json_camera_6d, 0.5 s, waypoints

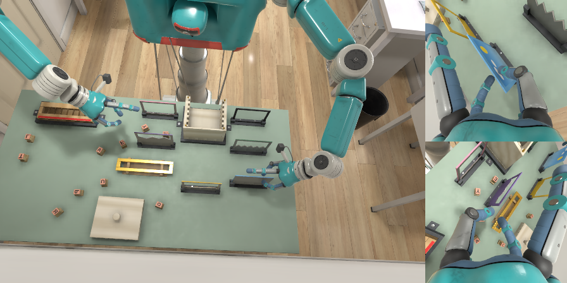R -301 -77 855, 53 36 77, -5 92 -39, 12, tips 0 -13 123, 96 0 109, 0 13 123, -96 0 109. L 174 121 891, -68 26 69, 4 -92 39, 13, tips 0 13 123, 95 0 110, 0 -13 123, -95 0 110. Base. Camera 957, 8 -38 -92
{"right": {"position": [-0.301, -0.077, 0.855], "rotation": [0.847, -0.168, -0.505, -0.050, 0.920, -0.390], "gripper": 0.012, "thumb": [0.000, -0.013, 0.123], "index": [0.096, 0.000, 0.109], "middle": [0.000, 0.013, 0.123], "ring": [-0.096, 0.000, 0.109]}, "left": {"position": [0.174, 0.121, 0.891], "rotation": [-0.733, -0.290, -0.615, 0.040, -0.921, 0.388], "gripper": 0.013, "thumb": [0.000, 0.013, 0.123], "index": [0.095, 0.000, 0.110], "middle": [0.000, -0.013, 0.123], "ring": [-0.095, 0.000, 0.110]}, "base": [0.000, 0.000, 0.000]}

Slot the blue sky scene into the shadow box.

{"right": {"position": [-0.301, -0.077, 0.855], "rotation": [0.847, -0.168, -0.505, -0.050, 0.920, -0.390], "gripper": 0.012, "thumb": [0.000, -0.013, 0.123], "index": [0.096, 0.000, 0.108], "middle": [0.000, 0.014, 0.123], "ring": [-0.096, 0.000, 0.108]}, "left": {"position": [0.174, 0.122, 0.894], "rotation": [-0.733, -0.291, -0.615, 0.041, -0.921, 0.388], "gripper": 0.013, "thumb": [0.000, 0.013, 0.123], "index": [0.097, 0.000, 0.108], "middle": [0.000, -0.013, 0.123], "ring": [-0.097, 0.000, 0.108]}, "base": [0.000, 0.000, 0.000]}
